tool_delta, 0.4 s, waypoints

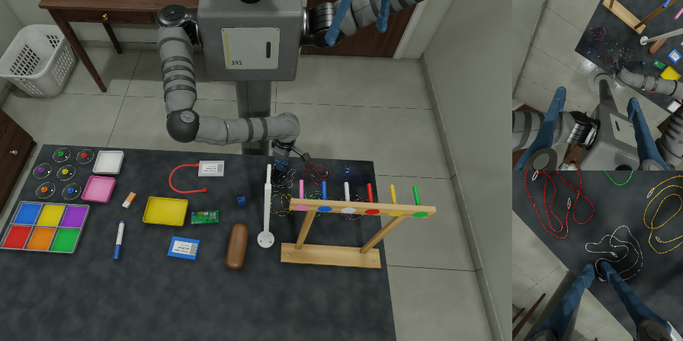R 88 1076 624, 0 100 0, -51 0 -86, 14. L 235 502 664, 0 100 0, -94 0 -33, 124. Camera 1092, -1 87 49, 100 1 0

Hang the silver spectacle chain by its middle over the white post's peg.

R500499505500500496500
